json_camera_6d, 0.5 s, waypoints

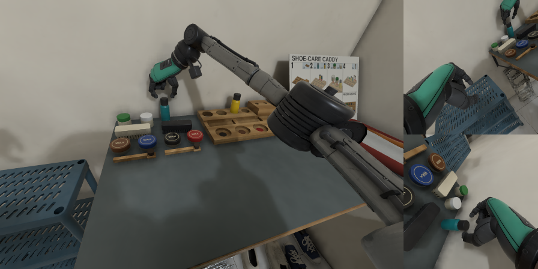R -138 -143 547, -15 49 86, -98 7 -20, 27, tips 15 18 124, 15 75 125, 6 43 74, -10 40 66, -21 39 60. L -419 38 180, 1 64 77, 10 77 -63, 14, tips 15 -26 124, 15 -68 125, 6 -43 74, -10 -40 66, -21 -39 60. Base. Head -17 22. Camera 324, 7 -81 -58
{"right": {"position": [-0.138, -0.143, 0.547], "rotation": [0.156, 0.870, -0.468, -0.977, 0.065, -0.203], "gripper": 0.027, "thumb": [0.015, 0.018, 0.124], "index": [0.015, 0.075, 0.125], "middle": [0.006, 0.043, 0.074], "ring": [-0.010, 0.040, 0.066], "little": [-0.021, 0.039, 0.060]}, "left": {"position": [-0.419, 0.038, 0.180], "rotation": [0.995, -0.081, 0.054, 0.097, 0.768, -0.633], "gripper": 0.014, "thumb": [0.015, -0.026, 0.124], "index": [0.015, -0.068, 0.125], "middle": [0.006, -0.043, 0.074], "ring": [-0.010, -0.040, 0.066], "little": [-0.021, -0.039, 0.060]}, "base": [0.000, 0.000, 0.000], "head": [-0.298, 0.385]}

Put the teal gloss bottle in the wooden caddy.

{"right": {"position": [-0.142, -0.133, 0.567], "rotation": [0.156, 0.870, -0.468, -0.977, 0.065, -0.203], "gripper": 0.026, "thumb": [0.015, 0.018, 0.124], "index": [0.015, 0.075, 0.125], "middle": [0.006, 0.044, 0.074], "ring": [-0.010, 0.040, 0.066], "little": [-0.021, 0.039, 0.060]}, "left": {"position": [-0.418, 0.038, 0.180], "rotation": [0.995, -0.081, 0.054, 0.097, 0.768, -0.633], "gripper": 0.014, "thumb": [0.015, -0.026, 0.124], "index": [0.015, -0.068, 0.125], "middle": [0.006, -0.043, 0.074], "ring": [-0.010, -0.040, 0.066], "little": [-0.021, -0.039, 0.060]}, "base": [0.000, 0.000, 0.000], "head": [-0.297, 0.385]}
